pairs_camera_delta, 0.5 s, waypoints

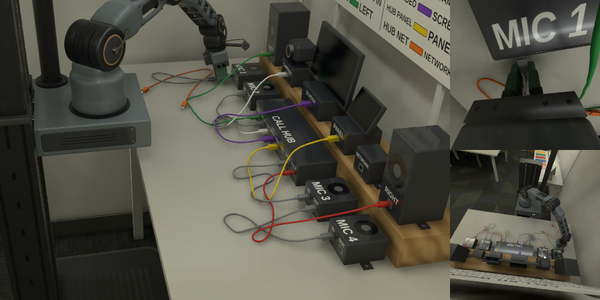R -13 -261 2105, 17 82 55, 24 50 -83, 14. Base. Camera 889, 4 -86 -51

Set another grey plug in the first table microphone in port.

position x=+16 y=+0 z=+3 rotation rx=-0.3 ry=-0.6 rz=+1.4 grip=-14 | base forward=+0 left=+0 turn_left=+0.1
